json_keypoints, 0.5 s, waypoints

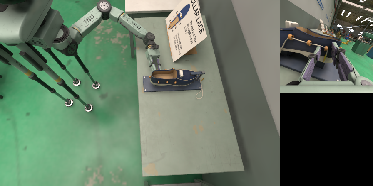R 812 1 113, 38 -92 -1, -88 -37 31, 32. Base. Camera 809 -526 1024, -7 35 -93, 98 21 0
{"arm": {"points": [766.0, 111.5, 113.4, 834.8, 10.2, 104.7, 789.4, -8.8, 120.7]}, "base": [0.0, 0.0, 0.000]}

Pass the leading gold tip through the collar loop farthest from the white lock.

{"arm": {"points": [763.3, 112.9, 101.7, 833.1, 12.0, 98.4, 785.7, -7.7, 105.2]}, "base": [0.5, -0.3, 0.000]}
